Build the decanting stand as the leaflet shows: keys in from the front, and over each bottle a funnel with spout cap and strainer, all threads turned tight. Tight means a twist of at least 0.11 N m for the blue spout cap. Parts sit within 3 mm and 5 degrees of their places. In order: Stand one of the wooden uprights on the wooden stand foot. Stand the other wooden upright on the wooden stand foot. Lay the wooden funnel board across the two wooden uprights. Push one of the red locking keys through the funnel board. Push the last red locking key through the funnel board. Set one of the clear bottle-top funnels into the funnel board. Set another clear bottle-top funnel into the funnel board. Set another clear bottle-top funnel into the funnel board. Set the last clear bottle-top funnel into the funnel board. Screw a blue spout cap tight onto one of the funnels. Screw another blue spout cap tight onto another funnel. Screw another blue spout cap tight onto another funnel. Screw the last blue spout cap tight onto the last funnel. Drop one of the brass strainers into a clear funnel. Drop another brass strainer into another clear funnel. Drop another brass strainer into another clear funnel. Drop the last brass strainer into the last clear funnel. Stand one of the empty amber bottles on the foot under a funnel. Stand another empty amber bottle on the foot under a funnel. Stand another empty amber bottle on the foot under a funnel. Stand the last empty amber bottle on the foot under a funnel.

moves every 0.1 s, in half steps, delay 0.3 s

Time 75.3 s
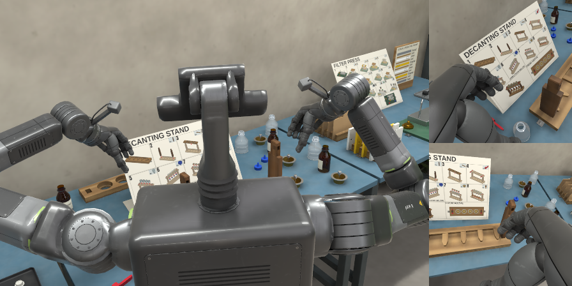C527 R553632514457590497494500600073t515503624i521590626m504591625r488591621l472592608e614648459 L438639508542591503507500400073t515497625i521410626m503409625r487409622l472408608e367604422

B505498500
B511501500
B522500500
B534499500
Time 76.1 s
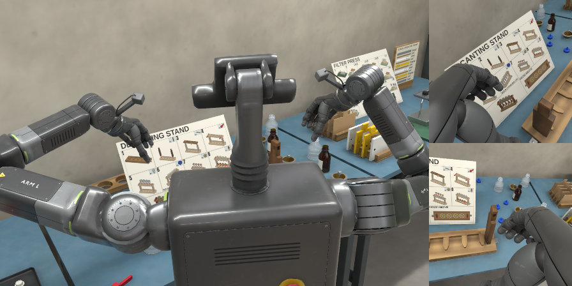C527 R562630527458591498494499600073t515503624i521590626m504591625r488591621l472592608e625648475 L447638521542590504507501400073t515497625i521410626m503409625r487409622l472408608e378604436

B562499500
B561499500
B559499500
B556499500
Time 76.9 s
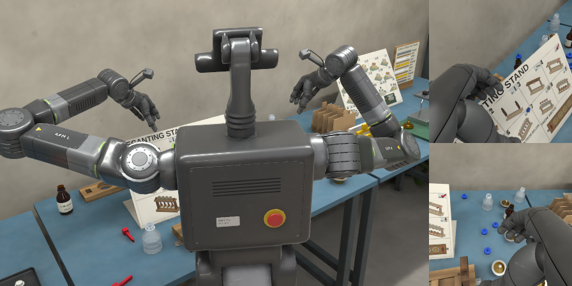C527 R560632578458591497494500600073t515503624i521590626m504591625r488591621l472592608e623648523 L446639571542591503507500400073t515497625i521410626m503409625r487409622l472408608e376605484

B515500500
hold
hold
hold
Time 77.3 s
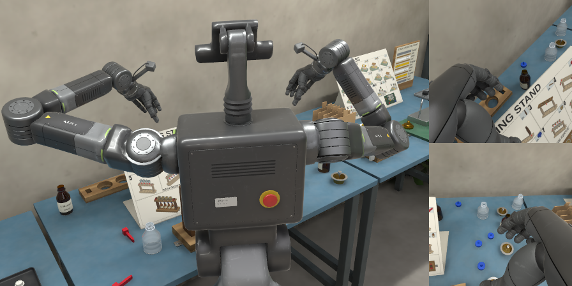C527 R560632594458591497494500600073t515503624i521590626m504591625r488591621l472592608e623648539 L445639587542591503507500400073t515497625i521410626m503409625r487409622l472408608e375605499

hold
hold
hold
hold
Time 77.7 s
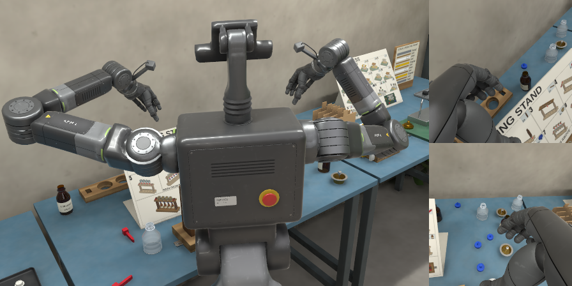C527 R560631593458591498494500600073t515503624i521590626m504591625r488591621l472592608e623648540 L445638587542591503507500400073t515497625i521410626m503409625r487409622l472408608e375605501

hold
hold
L478498507500494500500t500505500i500495500m501495500r500495500l500495498
L453498517500486500500t500511500i500489500m501489500r500490500l500491496
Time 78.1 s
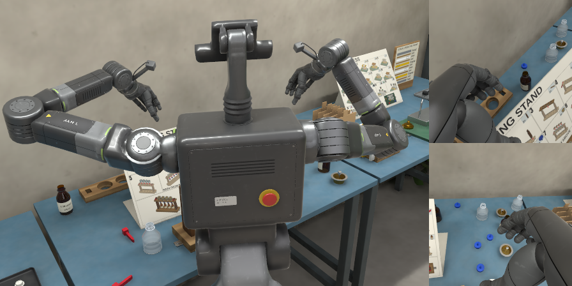C527 R560632594458591497494500600073t515503624i521590626m504591625r488591621l472592608e623648540 L445639588542591503507500400073t515497625i521410626m503409625r487409622l472408608e375605501

L426498526500480500500t500513499i500489500m500486500r501489500l500491496
L412502531500476500500i500492499r500491500l500493496
L406514532500474500500i500496499r500494500
L406530534500474500500
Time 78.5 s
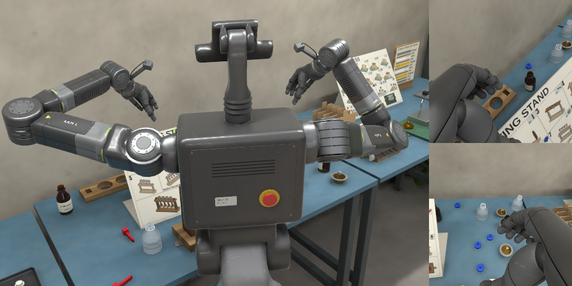C527 R560631594458591498494500600073t515503624i521590626m504591625r488591621l472592608e623648540 L440639589542591505511500401083t515502625i521404626m504404626r487404622l472403606e375605500

L418554529500476500500
L432574524502480502500
L447588519502486502500e498514496
L457594515500488500500
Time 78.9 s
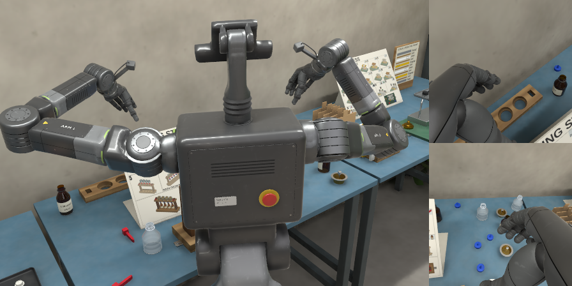C527 R560631594458591498494500600073t515503624i521590626m504591625r488591621l472592608e623648540 L422642596541590512528500404096t515511623i521395625m504394626r487394622l473399604e374609497

L461598514500488500500
L463602514500488500500
L461600514500488500500
L461600514500488500500
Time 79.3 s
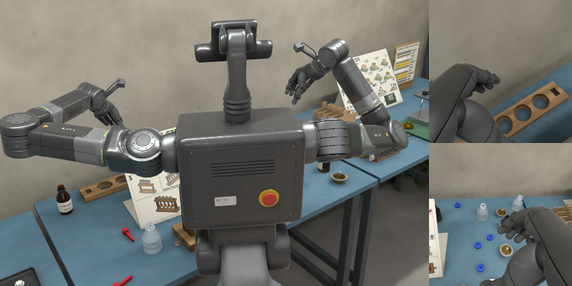C527 R559631594458591498494500600073t515503624i521590626m504591625r488591621l472592608e623648540 L409659601539591517539500408096t515511623i521395624m504394626r487394622l473399604e373613496

L461600514502488500500
L461598514502488502500
L463592514500490502500
L467582512500490500500
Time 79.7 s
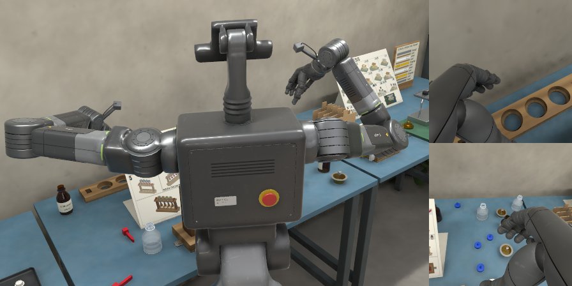C527 R559631594458591498494500600073t515503624i521590626m504591625r488591621l472592608e623648540 L401681604538591519547499412096t515511623i521395624m504394626r487394622l473399604e373616499

L473566508500492500500
L482546505502494500500
L490522503
L498506500
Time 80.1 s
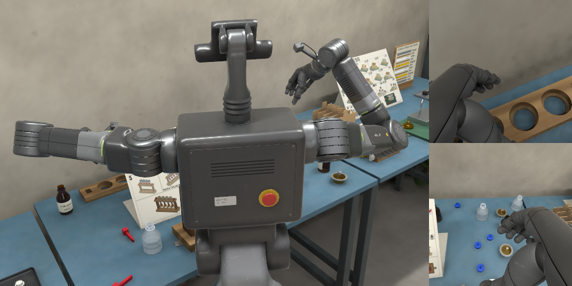C527 R559631594458591498494500600073t515503624i521590626m504591625r488591621l472592608e623648540 L393700607536591522553499415096t515511623i521395624m504394626r487394622l473399604e375621507

hold
hold
hold
hold
